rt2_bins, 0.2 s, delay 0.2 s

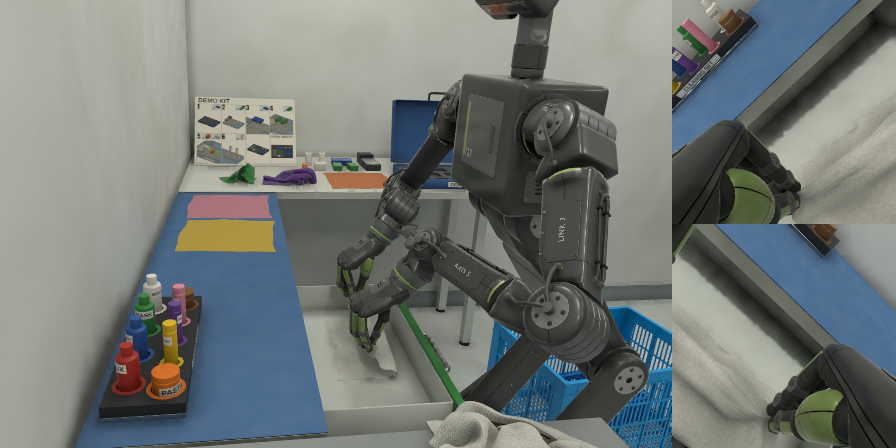R 321 -65 777, -1 0 -100, 99 12 -1, 0, tips 13 40 126, 22 50 125, 4 51 127, -13 47 122, -28 48 109. L 334 123 775, 1 1 -100, -99 12 0, 0, tips 14 -39 125, 21 -48 125, 4 -48 126, -13 -47 122, -28 -49 109. Base. Camera 577 1028 1321, -18 -93 -32, -98 17 5

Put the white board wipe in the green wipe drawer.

0 134 128 123 128 128 128 255 128 128 128 128 128 128 128 128 128 128 128 128 128 128 128 135 127 122 128 128 128 255 128 128 128 128 128 128 128 128 128 128 128 128 128 128 128 128 128 128
